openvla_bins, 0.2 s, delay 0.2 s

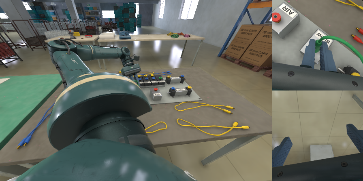R 461 375 -218, 31 65 70, -38 -58 72, 110. L 5 -34 555, 38 92 -1, -84 34 -43, 11. Base. Head 68 39. Camera 420, 0 -78 -63

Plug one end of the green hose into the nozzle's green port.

128 128 128 128 128 128 255 128 131 131 128 128 128 0 128 128 128 128 128
